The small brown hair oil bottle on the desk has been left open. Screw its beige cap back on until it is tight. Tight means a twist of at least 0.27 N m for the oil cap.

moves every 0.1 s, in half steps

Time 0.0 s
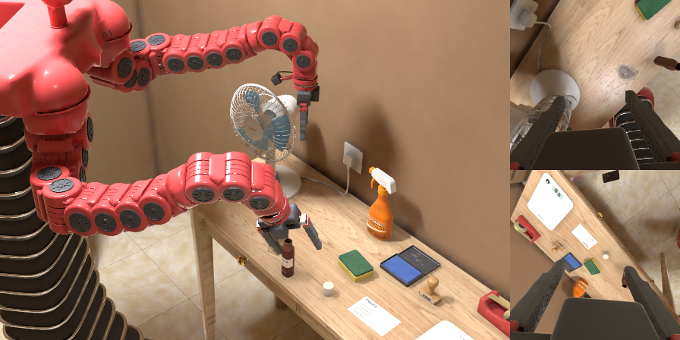C536 R512764539535590526407531520080e441717526 L523780683500600500486500401080e475715694

R498498501 L498498501
R506494506500496496500 L501498490496504498500
R521488511501492490500 L506500475492512495500
R551478523503482477500 L517504443482526490500
R584468539505472462500 L528506406471540482500
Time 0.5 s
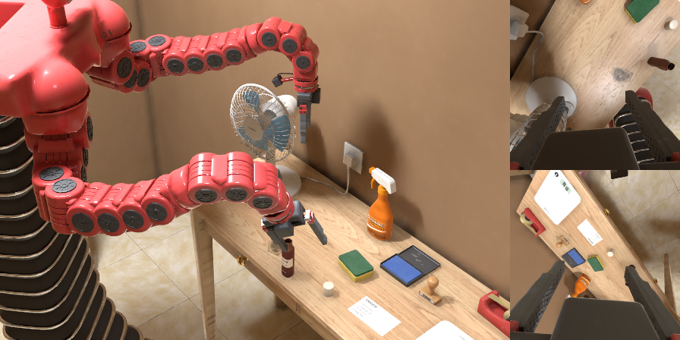C536 R516762541539587529408537514080e442718526 L525780677503600494478495403080e475716694

R612470552504464449500 L538506373460554472500e500540488
R627480561501460439500e550562526 L542502352452562466500e499548487
R621502563496462439500e550576533 L537500355451560461500
R606526560492466444500 L529498369452552459500e488578488
R588546557487472452500 L521496387458544460500e486594473
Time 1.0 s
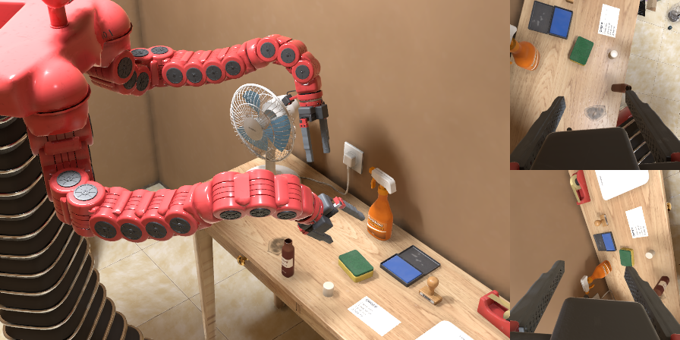C536 R540762552559569542427568491080e452728530 L532781650516591461439477424080e475726691

R567558553483476459500 L515498412461534463500e485606463
R550566549482480466500 L508504432467528468500e485606451
R540574548480482470500 L504510444471522471500e484596449
R532592553474480471500 L500520449473518470500e477594442
R525614565465478472500 L496530451471516466500e471604431
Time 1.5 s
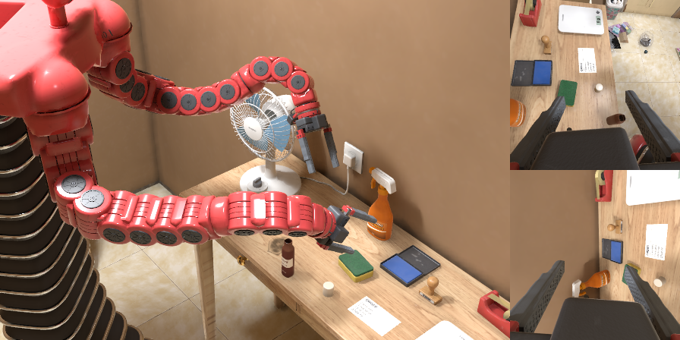C536 R551777562567561543447579471080e455741538 L534783636525575438422478442080e471745682

R511622566461476474500 L492538458474514469500e468602431
R500604558463478480500 L488542472480508475500e473588444
R492584545467482484500 L485540483489504481500e476566456
R488570538470484488500 L483536487492502486500
R486564534472486489500 L483532491493502488500
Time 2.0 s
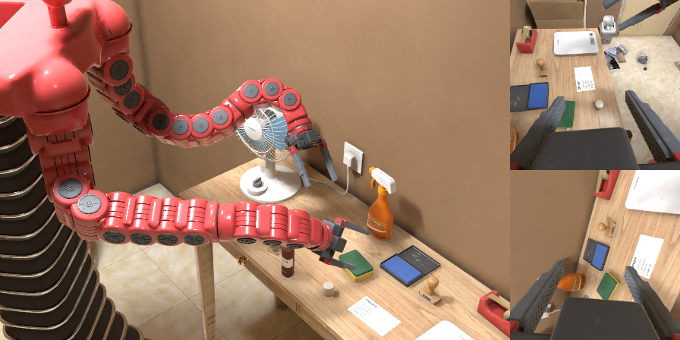C536 R551797573568562538462575445080e454749546 L533790631533562429416485448080e465762670

R486560539473484490500e494542541 L483532491493502488500e485552486
R489548532476486491500e494566560 L485530495e486548488
R486544527480488493500e491580575 L484528496498500492500e483542487
R485538518481490495500e490568573 L485526498499500494500
R480540517481490495500e492556568 L484526500499500494500
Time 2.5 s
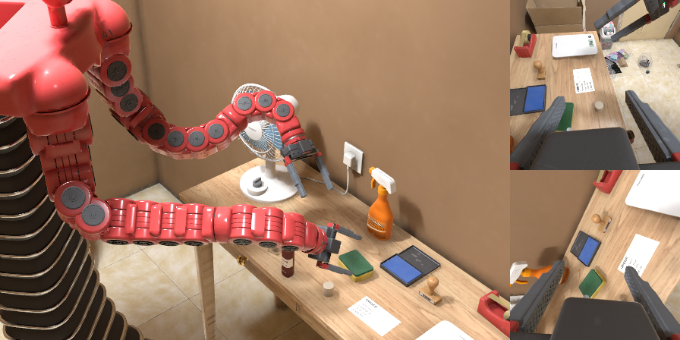C536 R549807579568564535472567431080e452760557 L530796630536557426415488449080e460771667

R481538518481490495500e494544560 L484524500499500494500
R482536520481490495500e494536557 L483526499499500494500
R485534521481490495500e496530551 L483526499
R486532520481488495500e494528548 L483524499497498495500
R482536525481488495500e494530552 L483526499499498494500
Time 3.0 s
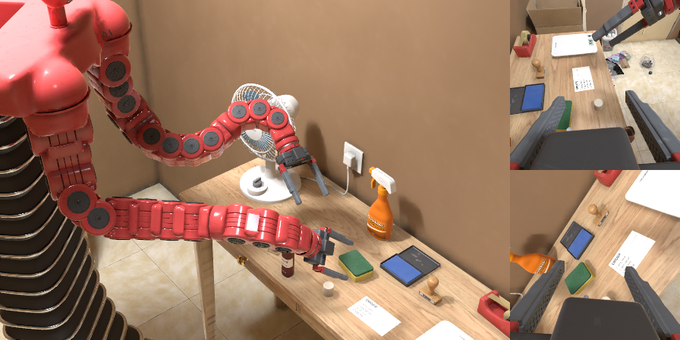C536 R546815583568566532481558421080e450768569 L527802630539555426415491449080e456776664

R471546534469478491500e488538574 L468546501499498494500
R456564547452466486500e476544600 L448574503502498492500
R441580561439456483500 L428598508504496491500
R433584570430448481500 L409614508508496493500
R430574570427444479500 L398618509510496494500
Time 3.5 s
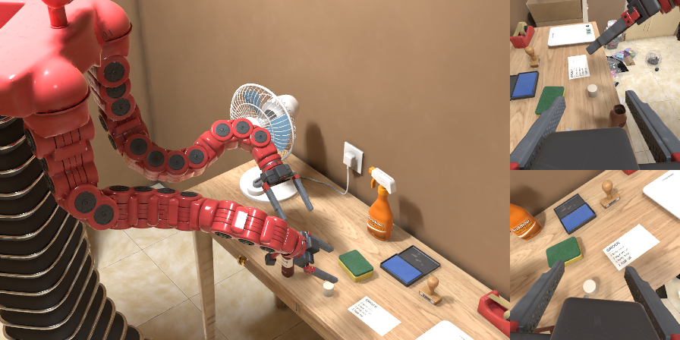C536 R537828593567569526509527404080e445776589 L515819631544554428416497446080e444787659

R441552561438450481500e448572585 L405602508511498498500e428554478
R458532546454460485500e458566555 L427574506509500499500e435538481
R479510524471476490500 L455542503
hold
R500494504
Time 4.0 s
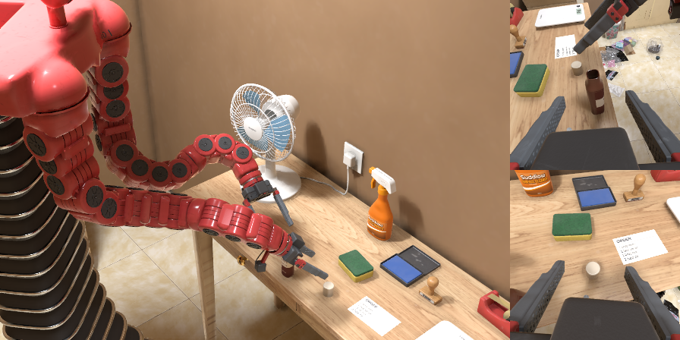C536 R530835600567571522531500405080e437786601 L503831632544557431416500446080e431795655

L498498501
R498496501
hold
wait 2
R497496499 L497496499
R497494499
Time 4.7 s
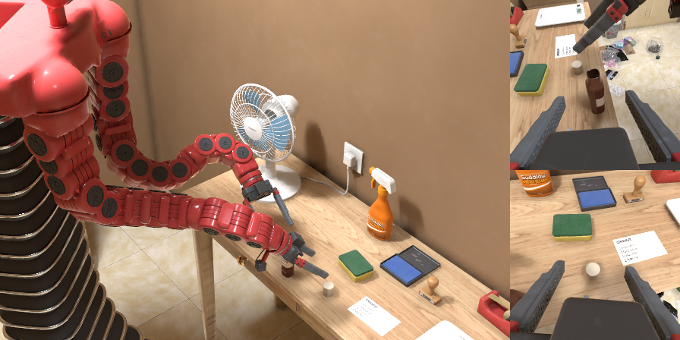C536 R530834600567571522531500405080e437786602 L503831632544557431416500446080e431795655

hold
R497496499
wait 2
R498502501 L497502499
R498516501e503516498 L497514499e500516500
R497534499e502534496 L497534499e500534500
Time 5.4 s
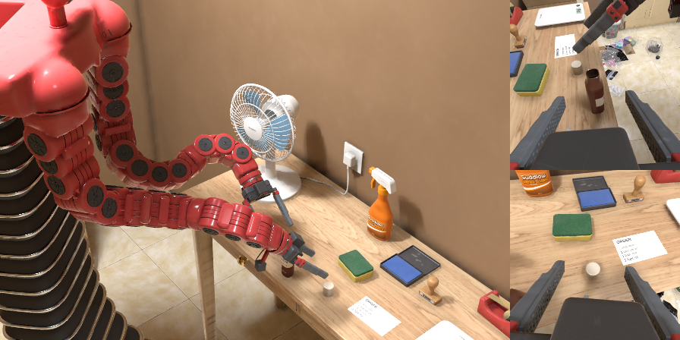C536 R530835600567571522532500405080e437787602 L503832632544557431416500446080e430796655

R497552499e502552496 L499552498e500550500
R499558498e501558495 L500560500e500558500
R499558498e502560496 L500560500e500560500
R499550498e503558498 L498552501e502558499
R499536498e503546501 L497536499e502546499
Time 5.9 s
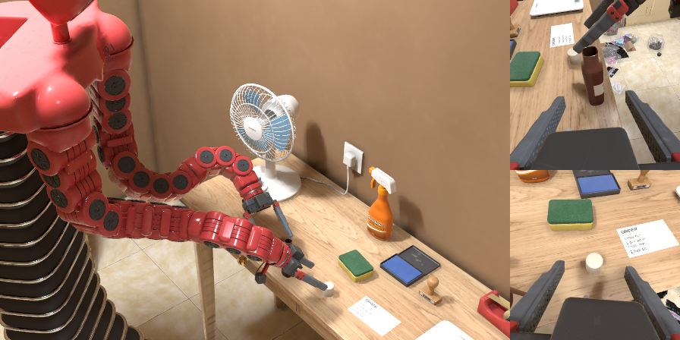C536 R530846600567571522532500405080e437798601 L503844632544557431416500446080e430807655

hold
hold
hold
hold
R499502503 L502502496
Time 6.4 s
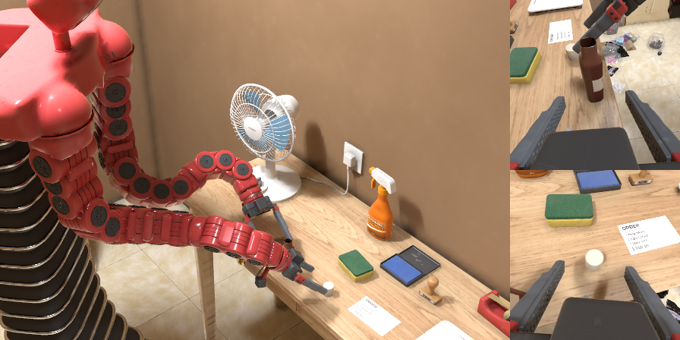C536 R530849600567571522531500405080e437801602 L503846632544557431416500446080e430810655

R502506503 L507506491
R509516507 L512514481
R516524507 L519522473
R527534510 L525532460502498499500
R533542513501500502470 L530538452502498499470
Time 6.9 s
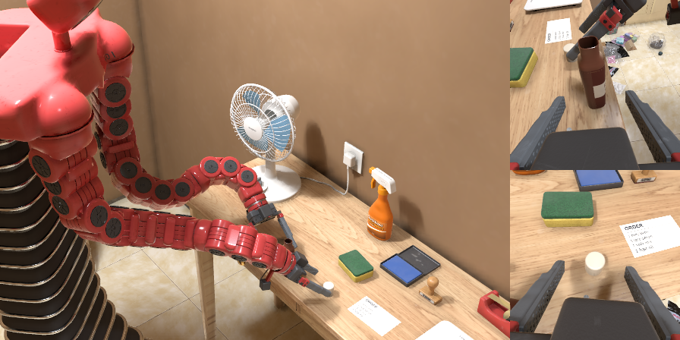C536 R533854602567571522532500405080e438802600 L507850627544557431416500446080e432811654

R533544513 L530538452
R529538510 L524534455
R520528507 L517526469
R512520504 L510518478
hold
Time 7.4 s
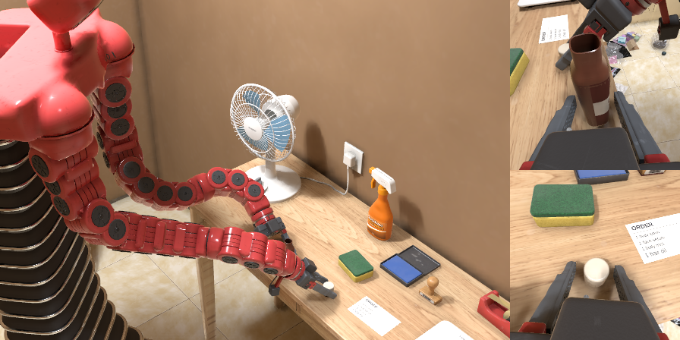C536 R539861604566571522531500405050e444804593 L512857620544557431416500446050e434813652

hold
hold
R500498500499500498460 L496500498500500500460
R498498501500500500460 L497498499500500500460
R498498501500500500460 L497498499500500500460
R498496501500500500460 L497498499500500500460
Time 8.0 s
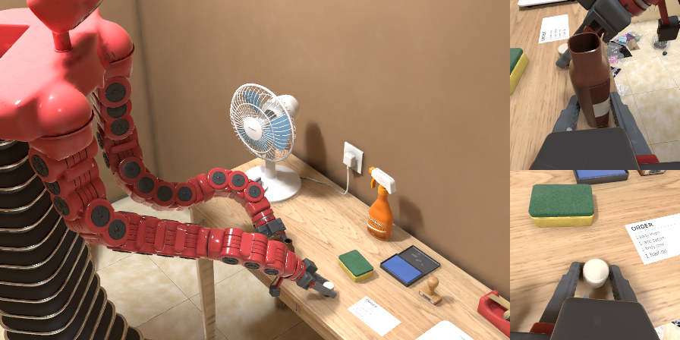C536 R539861603567571522531500405032e444804593 L512857619545557431416500446032e434813652

R498496501500500500468 L497498499500500500468
hold
hold
hold
hold
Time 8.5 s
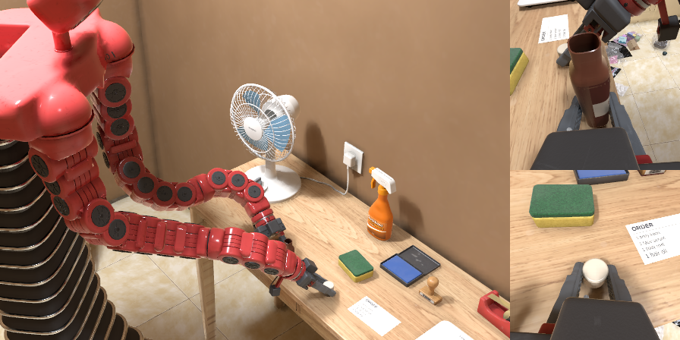C536 R539861604567571522531500405030e444804593 L512857619545557431416500446031e434813652

hold
hold
hold
R499498503
hold
hold
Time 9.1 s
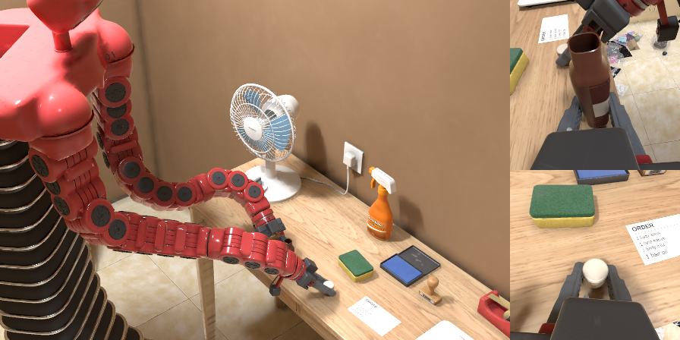C536 R539861604567571522531500405030e444804593 L512857619545557431416500446031e434813652

hold
R497482499
R497464499
R497432502501498497500
R492404507501496497500
R480382517502488496500
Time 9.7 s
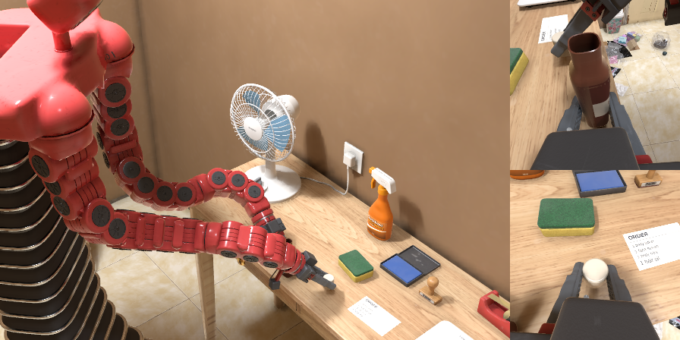C536 R539852604567570523532500405030e443801596 L512857619545557431416500446031e434813652

R464372522505482492500
R448370533508472490500e479462531
R437376542511464487500
R429396549511458484500
R425426554511454484500
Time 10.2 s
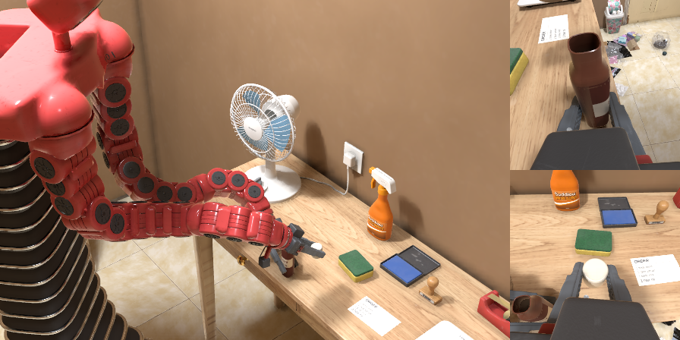C536 R529827610567563539549502413030e438794603 L512857619545557431416500446031e434814652

R422458553513454483500
R421480552513454483500
R427496546511458484500 L500498500
R434504542511462487500
R448512533508470490500
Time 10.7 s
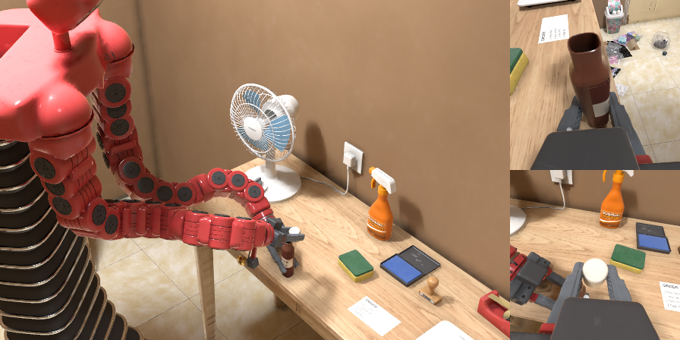C536 R515823620559552562572500430030e432796602 L512857619545557431416500446031e434814652

R462514525506478494500
R478510513502486496500
hold
hold
hold
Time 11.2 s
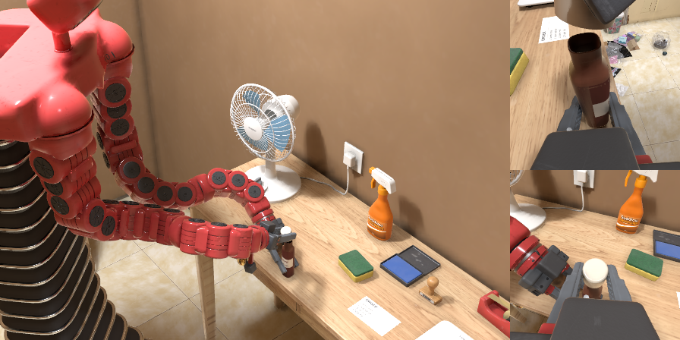C536 R510825623554549569578500438030e431799601 L512857619545557431416500446031e434813652

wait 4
R497500499
hold
hold
hold
R498502501
R500506500502500499500
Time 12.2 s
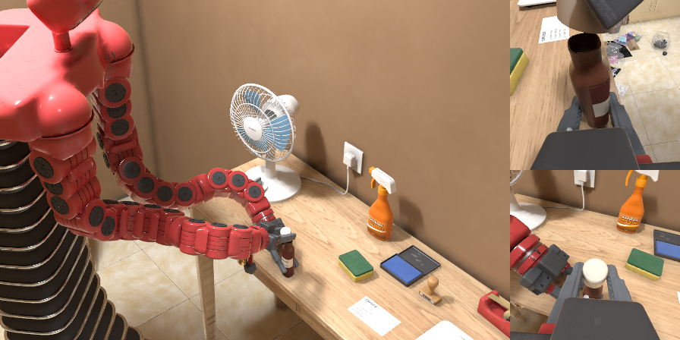C536 R510825623554549569579500438030e431799601 L512857619545557431416500446031e434813652

R499514498
R499516498
R499516498
R501514502
R502510503
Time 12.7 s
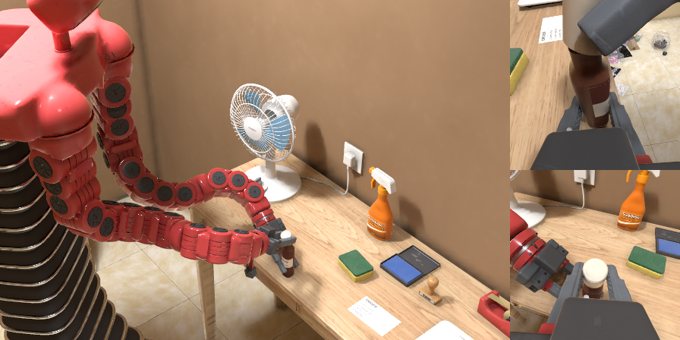C536 R510829623554548569579500438030e430801600 L512857619545557431416500446031e434813652

R503506505
R504504507493500504500
R502504508487500510500
R501506506479500515500
R500506504475500520500
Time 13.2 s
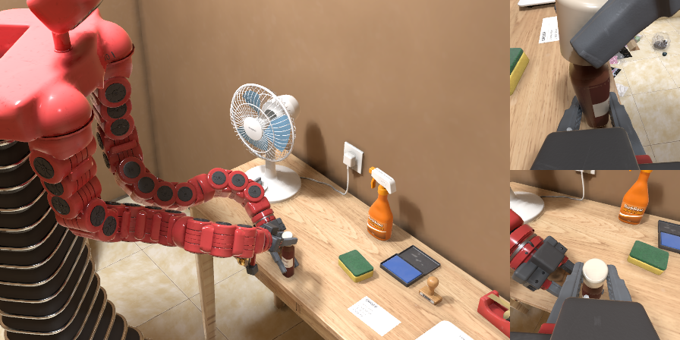C536 R511831624551556565579500438030e432800601 L512857620545557431416500445031e434814652

R499508503475500520500
R500508500478500518500
R499506498482500513500
R499504498488500507500
R497502499493500504500
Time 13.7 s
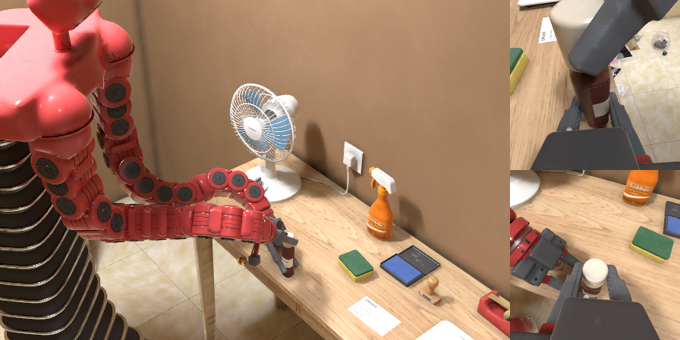C536 R511832624544569557579500438030e436796603 L512857619545557431416500446031e434813652

hold
hold
hold
R497498499500500500516
hold
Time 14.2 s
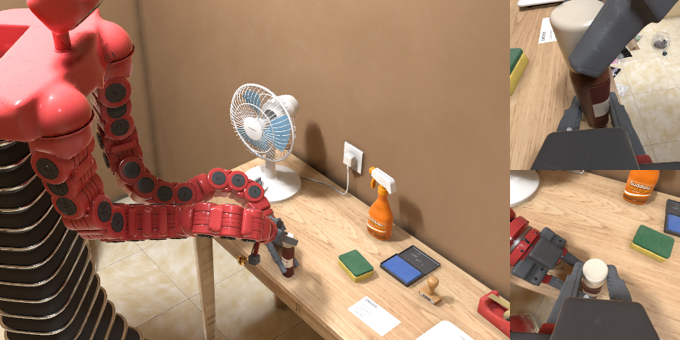C536 R511832624544570556579500438031e436796603 L512857619545557431416500446031e434814652

hold
hold
hold
hold
R497498499497500502500
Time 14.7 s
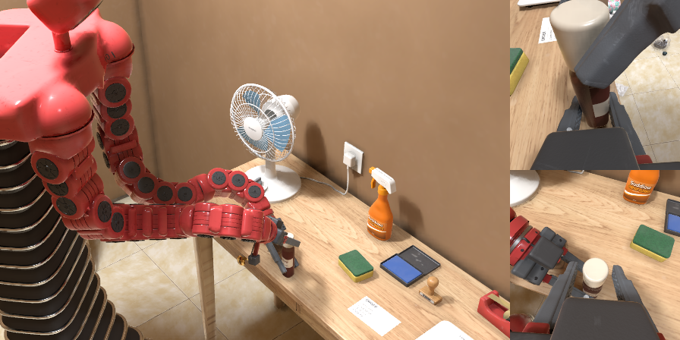C536 R511832624544570556579500438046e436796603 L512857619545557431416500446031e434813652

R497500499491500508500
R497502499479500515500
R497502499468500524500
R499500498458500532500e554444528
R495500496453500538500e563428535
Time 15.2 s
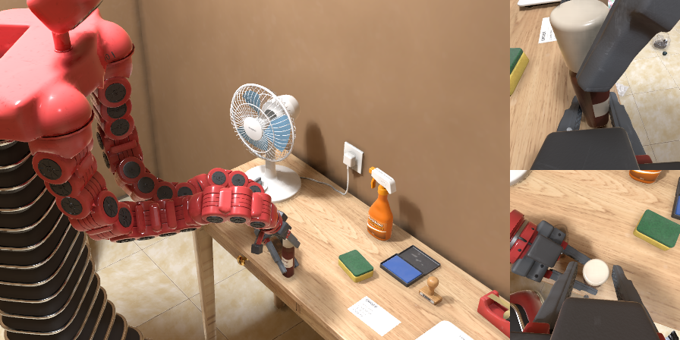C536 R511834624533585542579500438046e442792606 L512857619545557431416500446031e434813652

R494498494451500539500e564418534 Le504500502
R493496492452500536500e563418520 Le504500502
R496492493452498533500e567418502
R496490493453492530500
R494492490457476526500
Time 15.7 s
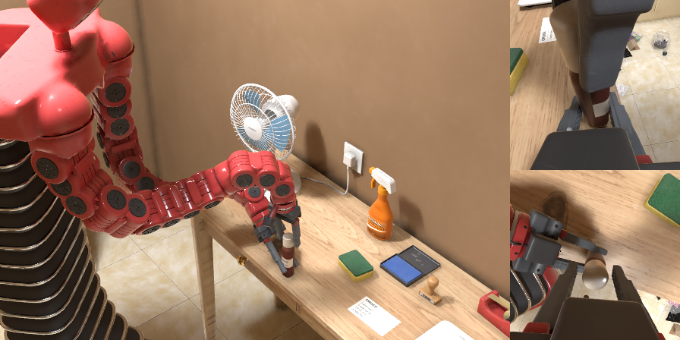C536 R510833624508599510580500441046e455775610 L512857620545557431416500446031e434813652

R492494491468444517500
R493496492480410510500
R494496494491384505500
R495496499497368502500
R496496498500362500500
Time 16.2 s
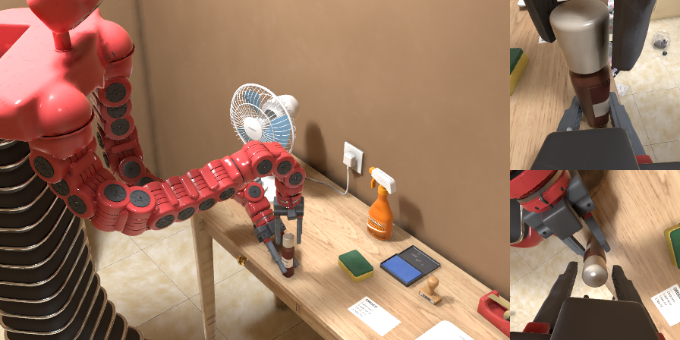C536 R510833622500600499600500506046e464763603 L512857619545557431416500446031e434813652

R496498500503360501500
R496498498503360501500
R496498498501362502500
R498496501502368499500
R498496501502386499500
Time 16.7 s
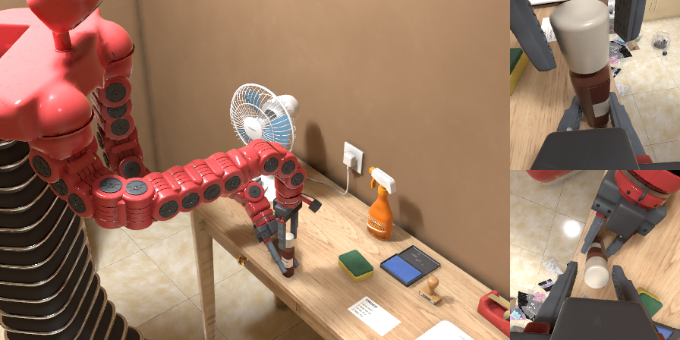C536 R510833622500600500552500585046e468754597 L512857619545557431416500446031e434813652

R498496501502418499500
R497496499500452500460
R497496499500478500460
R498498501500492500460
R497498499500498500467
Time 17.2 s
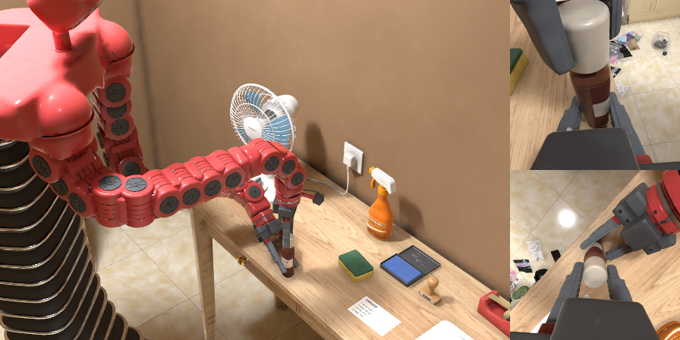C536 R510833622500600500525500597030e468751597 L512857619545557431416500446031e434813652

R497498499
hold
hold
hold
R497498499500518500500
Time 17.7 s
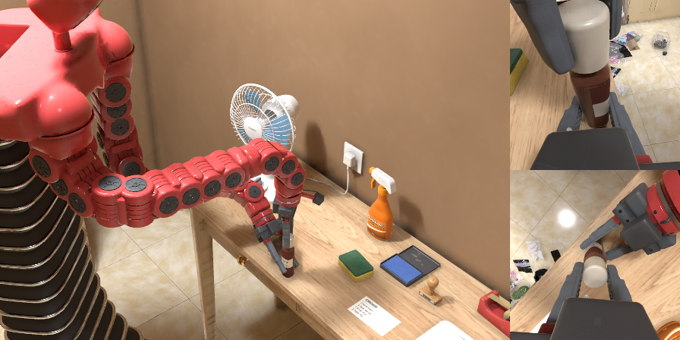C536 R510833622500600500525500597030e468751597 L512857619545557431416500446031e434813652

R497498499500540500500
R497498499500578500500e495520503
R497498499500608500500
R497498499500630500500
R497498499500640500500
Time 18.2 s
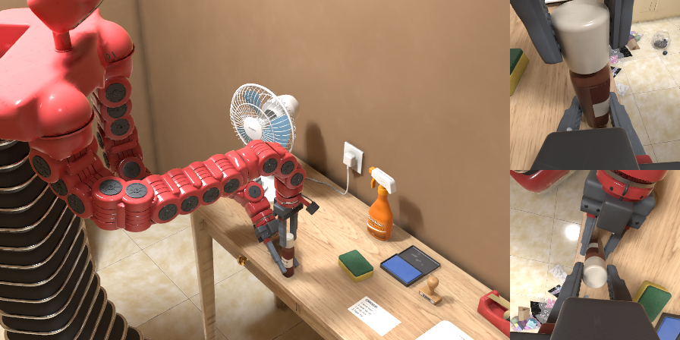C536 R510833622500600501578499563030e467755597 L512857619545558432416501446031e434813652

R497498499500644500500e491544520
R497498499498644501500
R497500499498646501500
R496500498498646501500e490536529
R496500498498646501500e496518516
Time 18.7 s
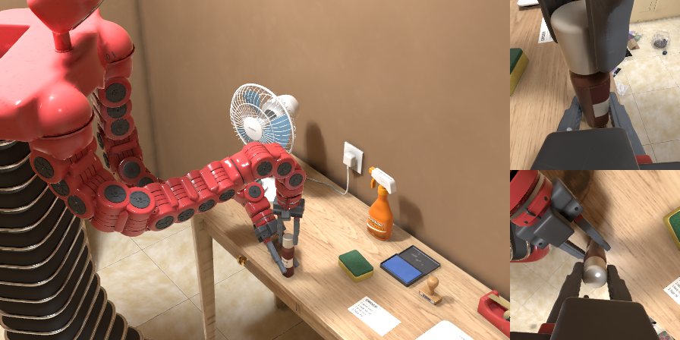C536 R510833622500600501594500467030e464764602 L512857619545558431416500446031e434813652

R496498498497646499500e499502505
R496498498498646501500e504498500
R496498498500646500500e505498497
R496498498500644500500e507496496
R496498498498644501500e505494497
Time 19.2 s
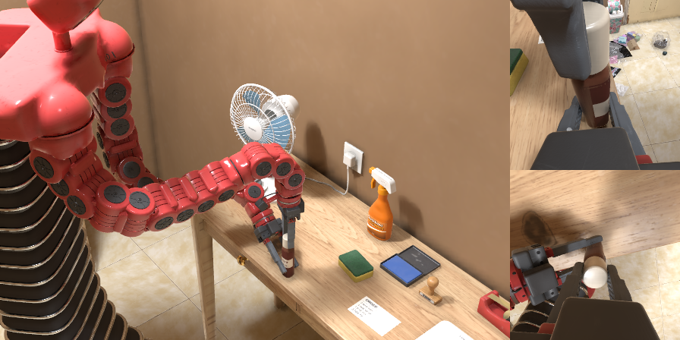C536 R510833622501600500521500402030e464764603 L512857619545557431416501446031e434813652

R496498498498646501500e508494498
R496498498501646502500e508496493
R496498498501646502500e505500497
R496498498501646502500e503502498
R495498499498646501500e503498501
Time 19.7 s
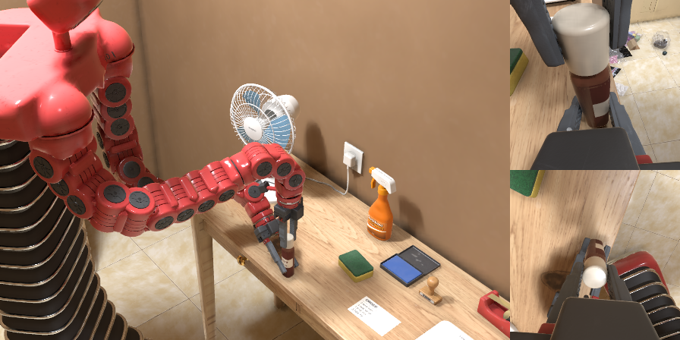C536 R510834622500600501427501432030e464764602 L512857619545558431416500446031e434813652

R496498500498644501500e503494498
R496498500500636500500e504500500
R496498498501626502500e506502499
R496498498501612502500e505500497
R497498499501602502500
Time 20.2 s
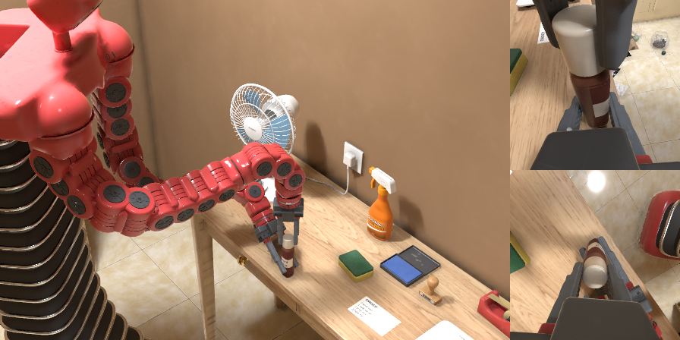C536 R510834622500600500401500514030e464764602 L512857619544557431415500447031e434813652

R497498499500598500500e498514513
R497498499500594500500e499512510
R496498500498580501500
R496498498500562500500
R497498499500540500500
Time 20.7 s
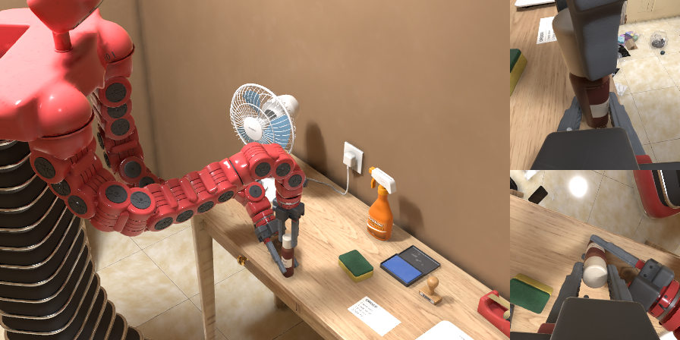C536 R510834622500600501423500564030e464766604 L512857619543558431415500447031e434813652

hold
hold
hold
hold
R497498499500504500526 L498498501500498500525
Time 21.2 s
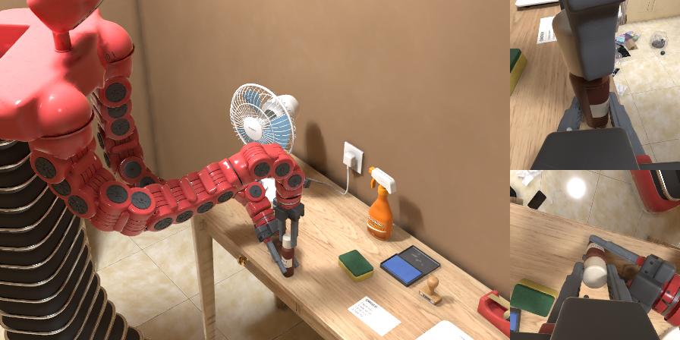C536 R510834622500600501426500568030e463767605 L512857619543557431415500447031e434813652

hold
hold
hold
hold
hold
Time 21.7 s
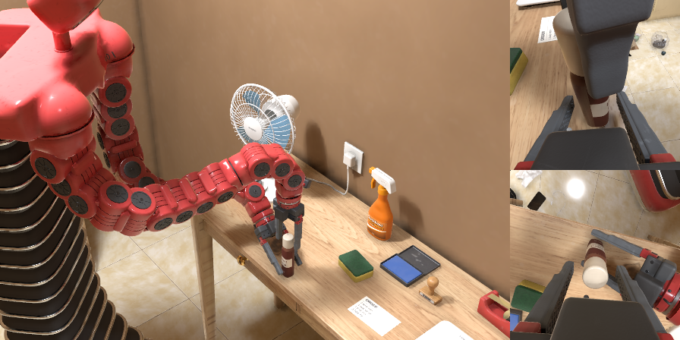C536 R510834622500600501428499569056e463767605 L512857620544558431416500446056e434813652

R497490499 L497494502
R497476499 L492488510
R499456498 L483474522499498498524
R498438497499500498500e502464496 L474458539
R502436487500498493524e493472497 L466444553
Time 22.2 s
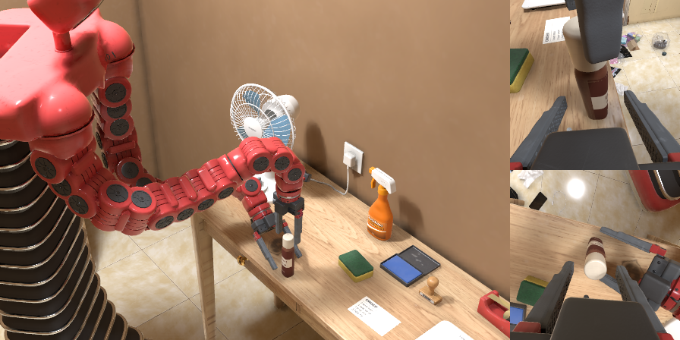C536 R510827622501600501428500569056e463764605 L509853624545557431416500445080e432813652

R505450469502498485500e470494501 L459438557500502500500
R510468450506498475500e446522516 L463440555
R513482432511500468500e433540528 L468452545
R514490417512502462500e433548535 L476466530
R510498408511502461500e441554530 L489478521
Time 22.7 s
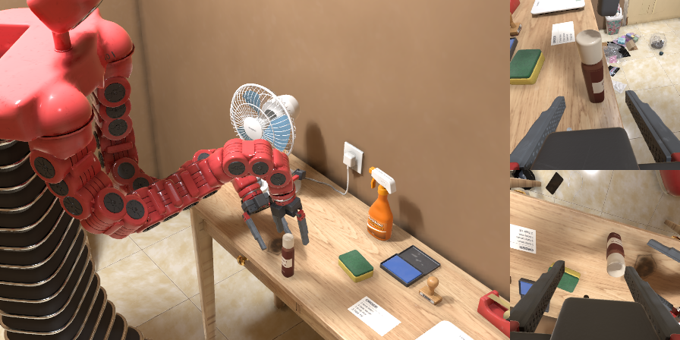C536 R513820612521598508428510569080e453767609 L503843634545557431416501445080e430810655

R509500406510502459500e451560515 Le508498509
R508500420509502457500e455564506 Le506500506
R511494440508502455500e453562500
R509494464506502459500e452550505
R506494483505500465500
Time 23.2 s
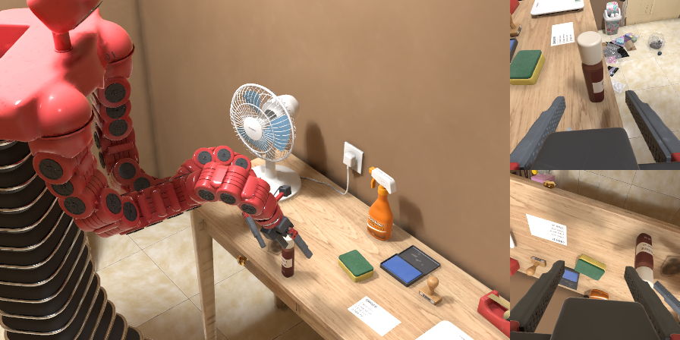C536 R515820598548586515434524571080e443778611 L502842634544557431416500446080e431809656

R502496492502500476500
R502496496501500486500
L499498498
hold
hold
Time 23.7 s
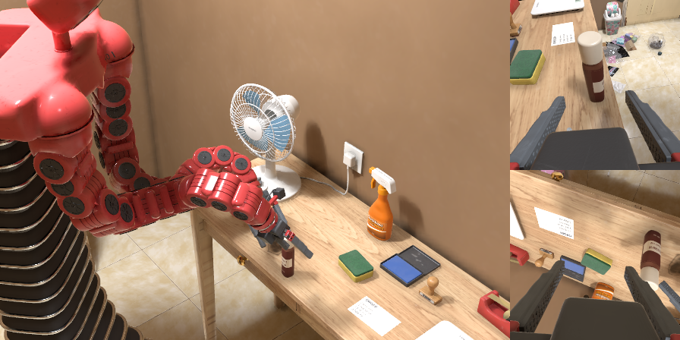C536 R516820598555582516436529571080e439781612 L502842634544557431416500446080e431809656

hold
hold
hold
hold
hold
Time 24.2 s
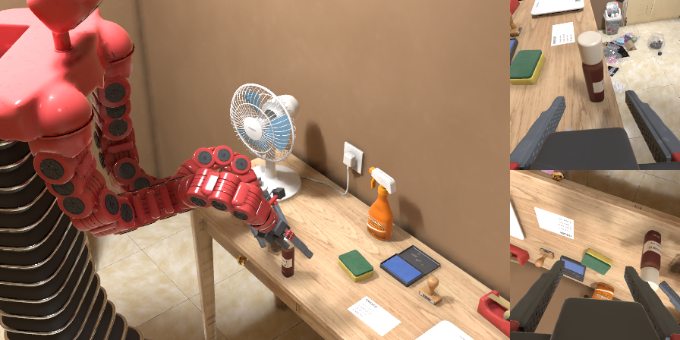C536 R516820598555582516436529571080e439781612 L502842634544557431416500446080e431809656

hold
